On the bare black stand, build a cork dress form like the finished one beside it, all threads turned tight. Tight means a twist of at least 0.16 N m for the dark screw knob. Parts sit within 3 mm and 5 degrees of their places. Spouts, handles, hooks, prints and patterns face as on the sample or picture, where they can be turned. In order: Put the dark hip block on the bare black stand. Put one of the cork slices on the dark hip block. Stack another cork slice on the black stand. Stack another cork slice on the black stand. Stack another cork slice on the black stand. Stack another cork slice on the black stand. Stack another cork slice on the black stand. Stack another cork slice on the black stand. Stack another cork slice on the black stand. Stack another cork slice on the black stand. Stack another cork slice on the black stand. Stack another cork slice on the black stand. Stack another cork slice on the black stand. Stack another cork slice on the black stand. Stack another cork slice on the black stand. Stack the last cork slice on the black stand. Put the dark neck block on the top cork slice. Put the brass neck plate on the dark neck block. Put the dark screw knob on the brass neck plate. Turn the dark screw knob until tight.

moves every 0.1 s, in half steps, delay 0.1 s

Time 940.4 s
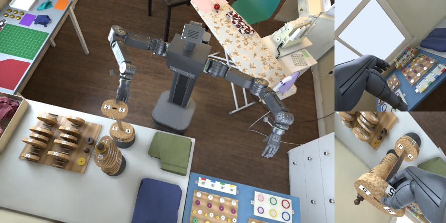C565 R454765385481494402495600494017t513523605i518552605m504552605r490552602l477550591e443752499 L664780334493598480532521592080t513510603i518411604m503410605r489410602l476412586e670772431

R499528504t501521493i499488496l501499500
R499532502
R499536502
R499538502
R499538504
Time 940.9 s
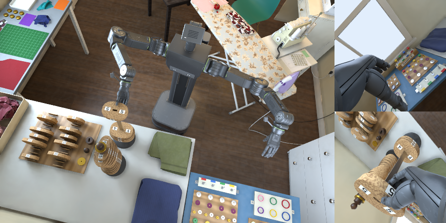C565 R454770385481493402495600494017t513523605i518552605m504553605r490552602l477550592e442754498 L664780334493598480532521592080t513510603i518411604m503410605r489410602l476412586e670772431

R499532504e498506499
R499524504
R499514504
hold
R499502502
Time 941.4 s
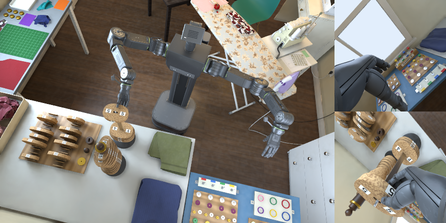C565 R454777385481493402495600494017t513523605i518552605m504553605r490552602l477550592e441756498 L664780334493598480532521592080t513510603i518411604m503410605r489410602l476412586e670772431

R499500502
hold
hold
R499508504
R499522504
R499550504
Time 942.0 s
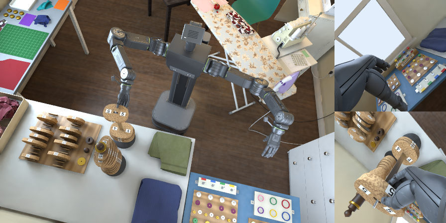C565 R454778385481493402495600494017t513523605i518552605m504553605r490552602l477550592e441756498 L664780334493598480532521592080t513510603i518411604m503410605r489410602l476412586e670772431

R499578502
R499604502e489536484
R499622502
R499632504500500500500
R499636504e484576478
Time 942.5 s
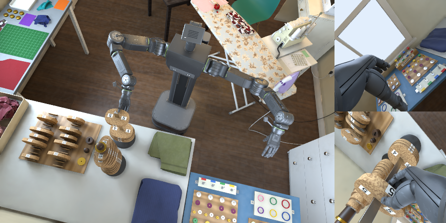C565 R454795385481493402495600494017t513523605i518552605m504553605r490552602l477550592e439762497 L664780334493598480532521592080t513510603i518411604m503410605r489410602l476412586e670772431

R499638504e485580477
R499636504e491578474
R499626504e496564476
R499612504
R501590504
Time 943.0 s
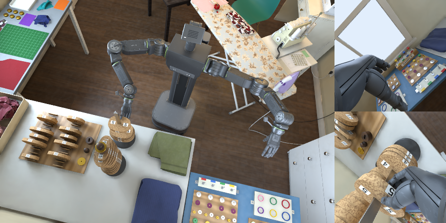C565 R454822385481493402495600494017t513523605i518552605m504553605r490552602l477550592e436776492 L664780334493598480532521592080t513510603i518411604m503410605r489410602l476412586e670772431

R499566504t502521493r500497499e498550492
R499540504
R499522502502500499500t501516496i499491497m500498500r500498499l500499500
R499510502510502499500t500505499i499497499m500499500r500499500
R499506502522502496500t499499500i500501500m500501500r500501500l500501500
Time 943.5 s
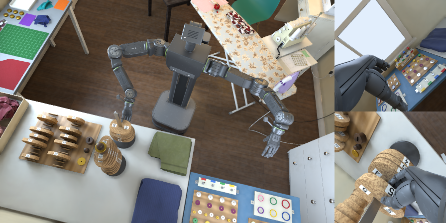C565 R454833385481494402495600495018t514523605i518553605m504553605r489552602l477550592e436785491 L664780334493598480532521592080t513510603i518411604m503410605r489410602l476412586e670772431

R499502502533502493500t499499500r500502500l500502500
R501498502539502491500t500499500i501502500m500502500r500503500l500503500
R501496504543502490500t500498500i500502500m500503500r500503500l500503500
R500496506543502490500t500495500i500506500m500506500r500507500l500507500
R501498510541502491500t500496500i500506500m500506500r500507500l500509500e520454468
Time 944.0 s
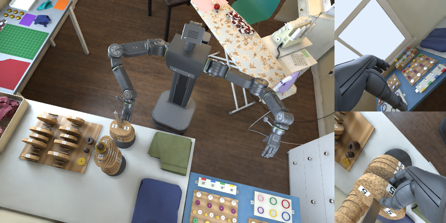C565 R454835385480518404500598518024t513520605i518556606m504556605r489555602l478554592e438778487 L664780333493598480532521592080t513510603i518411604m503410605r489410602l476412586e670772431

R504502514539500491500t500498500i500504500m499504500l499508500
R503508518533500493500i499501500
R504516524526500495500
R506528531517502495500e498514499
R507534542512502497500t499501500e489526513
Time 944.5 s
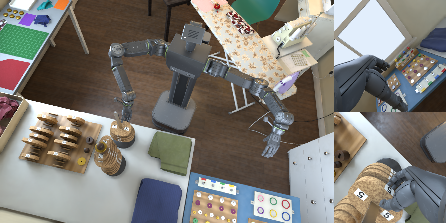C565 R454837388481540411504591540032t513517605i518561606m503561605r489562602l477563592e441771482 L665780333493598480532521592080t513510603i518411604m503410605r489410602l476412586e670772431

R509530558
R514518573
R517508585
R517502585
R513500563
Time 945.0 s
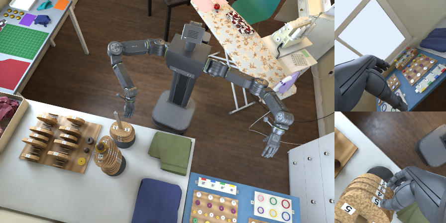C565 R457842400480544412505590544031t512518605i517561606m503561605r489562602l477563592e437775489 L664780334493598480532521592080t513510603i518411604m503410605r489410602l476412586e670772431

hold
R502498514
hold
hold
hold
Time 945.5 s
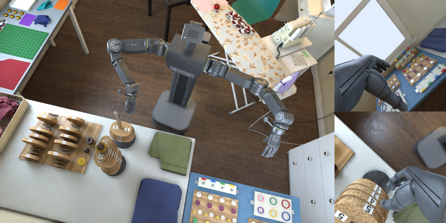C565 R458842406480544412505590544031t512518605i517561606m503561605r489562602l477563592e435776495 L664780333493598480532521592080t513510603i518411604m503410605r489410602l476412586e670772431

B500498501
B500492503
B500484507
B501475511
B501466515
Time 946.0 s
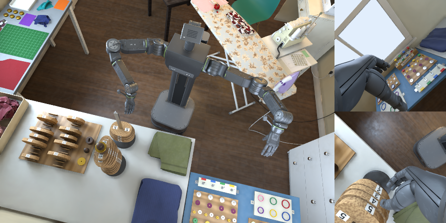C565 R456841406482544412505590544031t512518605i517561606m503561605r489562602l477563592e433776495 L664780336493598480531521593080t513510603i518411604m503410605r489410602l476412586e668772433

B501458518
B502451522
B502445524
B502440527
B502435529
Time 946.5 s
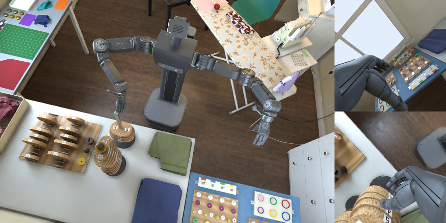C565 R438842406489544411501590544031t512518605i517561606m503561605r489562602l477563592e407776493 L651780354495598480523521595080t513510603i518411604m503410605r489410602l476412586e647772452

B503432530
B503429531
B504428532
B504427533
B503428532
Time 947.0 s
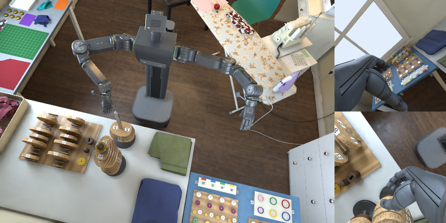C565 R418841404498544410497590544031t512518605i517561606m503561605r489562602l477563592e381776487 L634780374497598479513521597080t513510603i518411604m503410605r489410602l476412586e623772469

B503429531
B503432529
B503436528
B502442526
B502448524
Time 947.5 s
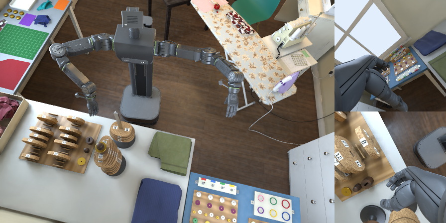C565 R395842399508544411492590544031t512518605i517561606m503561605r489562602l477563592e350776478 L614780393500598479502521598080t513510603i518411604m503410605r489410602l476412586e593772486

B501454520
B501461517
B501469514
B501477510
B500486506
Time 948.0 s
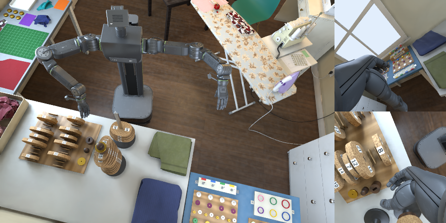C565 R382842395514544411489590543031t512518605i517561606m503561605r489562602l477563592e329776469 L601779404501598479495521598080t513510603i518411604m503410605r489410602l476412586e571772497

hold
hold
hold
hold
hold
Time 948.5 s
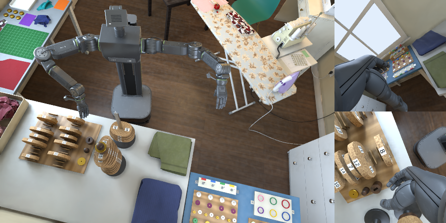C565 R383841395515544411488590543031t512518605i517561606m503561605r489562602l477563592e328776469 L601780405501598479495521598080t513510603i518411604m503410605r489410602l476412586e570772497

hold
hold
hold
hold
R494500502501496502500t500502500i500498500m500498500r500498500l500498500
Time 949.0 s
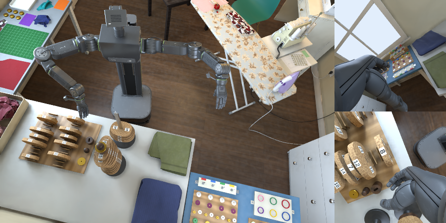C565 R382842395515544411489590543031t512518605i517561606m503561605r489562602l477563592e328776469 L601780405501598479495521598080t513510603i518411604m503410605r489410602l476412586e570772497

R487500499502492506500
R478502494503484512500
R468502490503476520500
R459504486505468526500e492512508
R452506484506462529500e492512508
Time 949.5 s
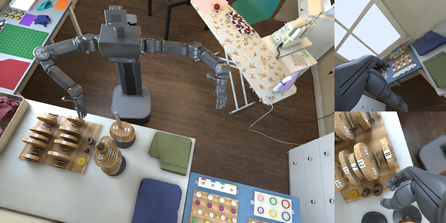C565 R379842393520547414478588543027t512520605i517559606m503559605r489560602l477561592e327776469 L601780405501598479495521598080t513510603i518411604m503410605r489410602l476412586e570772497

R450506485506460529500e494508508
R450506483506458531500
R450504483506458531500
R450504483506458531500
R450504483506458531500e498510501
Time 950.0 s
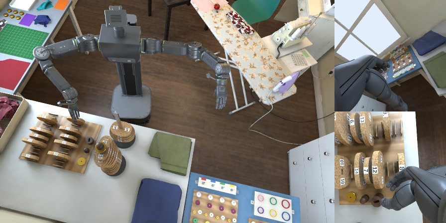C565 R370843390532556424449578536027t512520605i517559606m503559605r489560602l477561592e326777471 L601780405501598479495521598080t513510603i518411604m503410605r489410602l476412586e570772497

R450506483506458531500
R450506483506458531500
R449504481505458532500
R449504481505458532500
R451504480505458532500
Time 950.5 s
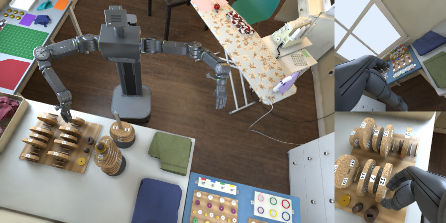C565 R360845386539567437425563520027t512520605i517559606m503559605r489560602l477561592e326778472 L601780405501598479495521598080t513510603i518411604m503410605r489410602l476412586e570772497

R452504482506458531500e503506495
R452504482507460533500e502514493
R452504482507460533500e504508493
R452504482506458531500
R454504482506458531500
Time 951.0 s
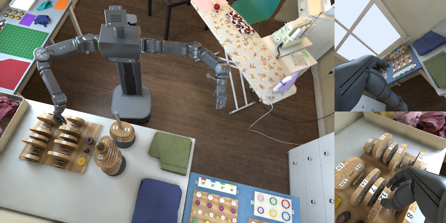C565 R350847382539579453409542496027t512520605i517559606m503559605r489560602l477561592e326779471 L601780405501598479495521598080t513510603i518411604m503410605r489410602l476412586e570772497

R454504482506458531500
R454504482505458532500
R454506482505458532500
R454506482505458532500e502514493
R454506482506460531500e503514495
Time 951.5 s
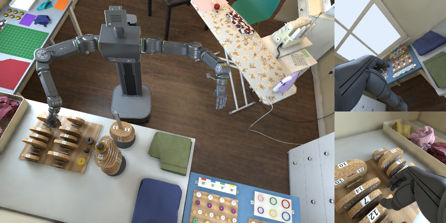C565 R341848378532589467407523470027t512520605i517559606m503559605r489560602l477561592e327780470 L601780405501598479495521598080t513510603i518411604m503410605r489410602l476412586e570772497

R454504482506460531500
R454506482506458531500
R454504482505458532500
R454506484505458534500
R454506484505458532500e504510493
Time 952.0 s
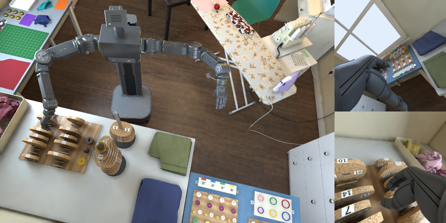C565 R332849375521595478415507447027t512520605i517559606m503559605r489560602l477561592e327782469 L601780405501598479495521598080t513510603i518411604m503410605r489410602l476412586e570772497

R456506483506458531500e504516493
R456506483506458531500
R456506483506458531500
R456506483505458532500
R456506483505458532500
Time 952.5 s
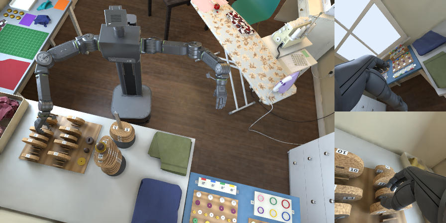C565 R323851372505599487434493425027t512520605i517559606m503559605r489560602l477561592e328784467 L601780405501598479495521598080t513510603i518411604m503410605r489410602l476412586e570772497

R454506484505458532500
R454506484506460531500
R455506485506460531500e507518488
R456506485506460531500
R459506486504460530500
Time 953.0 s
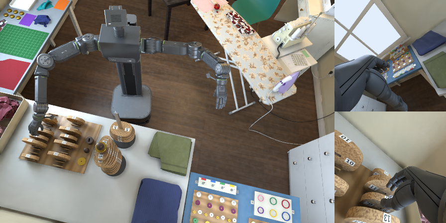C565 R314852368487599490461485409027t512520605i517559606m503559605r489560602l477561592e330786465 L601780405501598479495521598080t513510603i518411604m503410605r489410602l476412586e570772497

R461506488504464528500
R468504490502472522500
R478502494502480516500
hold
hold
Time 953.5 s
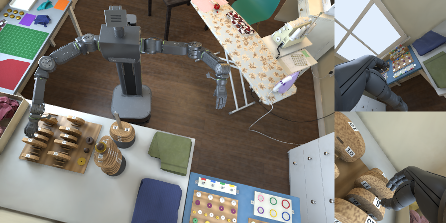C565 R306854365473595488484483403027t512520605i517559606m503559605r489560602l477561592e331789463 L601780405501598479495521598080t513510603i518411604m503410605r489410602l476412586e570772497

R499498502501498502500
hold
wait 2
R499512504
R495526505
R493546506
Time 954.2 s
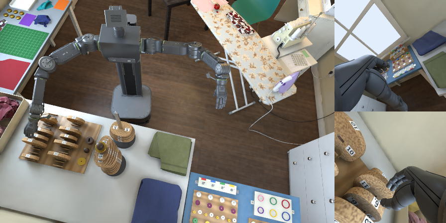C565 R306854365472595488485483403027t512520605i517559606m503559605r489560602l477561592e332789463 L601780405501598479495521598080t513510603i518411604m503410605r489410602l476412586e570772497

R491558506
R491560505
R493554504
R493544504
R495534504
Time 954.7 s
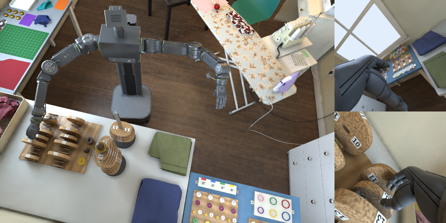C565 R305864366472595488485483403027t512520605i517559606m503559605r489560602l477561592e334795461 L601780405501598479495521598080t513510603i518411604m503410605r489410602l476412586e570772497

R497524503
R499518502
hold
R501504502m500502500
hold
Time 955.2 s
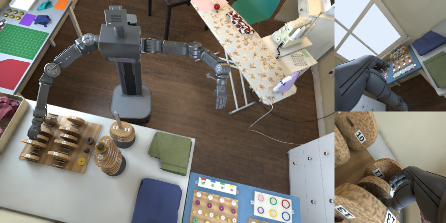C565 R304869366472595487485483403026t512520605i517559606m503558605r489560602l477561592e336799459 L601780405501598479495521598080t513510603i518411604m503410605r489410602l476412586e570772497

Rt500504500i500496500m500498500r500498500l500497500
Rt500507499i500494499m500496500r500495500l500495500
Ri500494499m500495500l500495500
Rt500501500i500496500m500499500r500495500l500495500
Rt501509498i500497499m500499499r500494500l500495500
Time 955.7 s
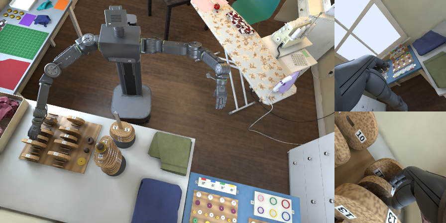C565 R304870366472595488485483403020t512523605i517555605m503555605r489556602l477557592e336799459 L601780405501598479495521598080t513510603i518411604m503410605r489410602l476412586e570772497

Rt502518495i500493498m500497499r500496500
Rt503524492i500491497m500496498
Rr501496499
Ri499489497m500494498r501495498l500499500
Rt502522492
Rl500499500
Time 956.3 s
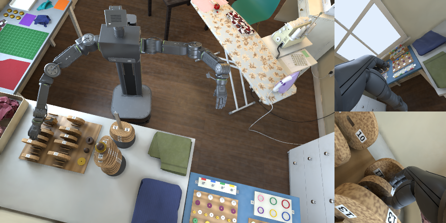C565 R304870366472595488485483403017t513524605i518554605m503554605r489554603l477552592e336799459 L601780405501598479495521598080t513510603i518411604m503410605r489410602l476412586e570772497

Rr500496499
hold
R499496502
R499492502
R501480502
R501466502
R507450502499504496500
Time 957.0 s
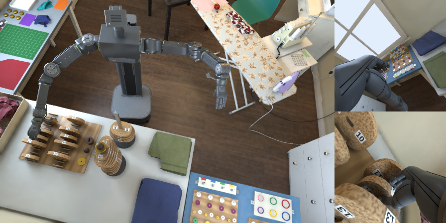C565 R304868366472595488485483403017t512524605i517554606m503554605r489554603l477551592e336798459 L601780405501598479495521598080t513510603i518411604m503410605r489410602l476412586e570772497

R515438502497508490500
R530426502495516483500
R542420501496522476500
R554416502494528471500
R560414500494532464500
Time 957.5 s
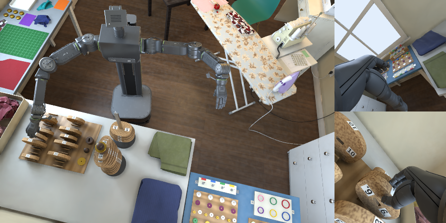C565 R310854365482598488473484405017t514524605i517554606m503554605r489553603l477551592e331789464 L601780405501598479495521598080t513510603i518411604m503410605r489410602l476412586e570772497

R565412501494534462500
R565414501494536462500t500521492i500488496m501495498r501496498
R566414501494536462500
R567416502494536462500e501460504
R568416506493536460500
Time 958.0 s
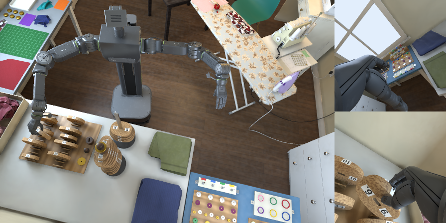C565 R322838365502599486450489414017t513524604i517554606m504554605r490553602l477551592e329783466 L601780405501598479495521598080t513510603i518411604m503410605r489410602l476412586e570772497

R571420516493536460500t499521492r500498499
R573424526493534460500
R576430535494534462500
R579432540494534462500
R581436546494534462500
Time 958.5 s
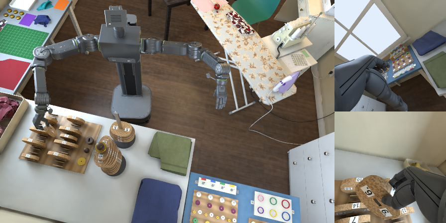C565 R338823368524595478429502430017t513524604i517554606m504554605r489554602l477551592e328776469 L601780405501598479495521598080t513510603i518411604m503410605r489410602l476412586e570772497

R582436548493536460500
R582438548495536460500
R582438548495534460500
R582438550495534460500
R582438550493534460500
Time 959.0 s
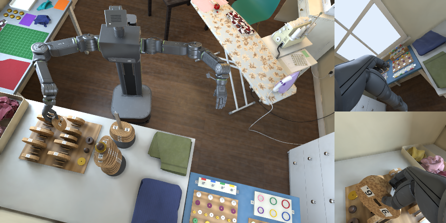C565 R355810377541584466417520448017t512524604i517554606m504554605r489554602l477551592e325773474 L601780405501598479495521598080t513510603i518411604m503410605r489410602l476412586e570772497

R584438550493534460500
R585442547494534462500e507468502
R589444544494534462500e512458499
R592450539495534460500e520442497
R595454536495534460500e525438493
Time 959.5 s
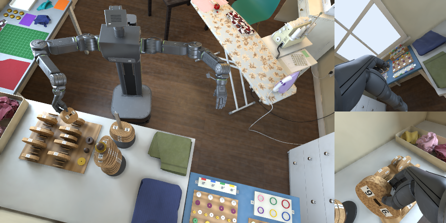C565 R372798386551570451414540468017t512524604i517554606m504554605r489554602l477551592e325769476 L601780405501598479495521598080t513510603i518411604m503410605r489410602l476412586e570772497

R597456536495534460500e530438490
R596458534493536460500e533446485
R596460534493536460500e539442483
R596460534493536460500e543444482
R596460534494534462500e546446479
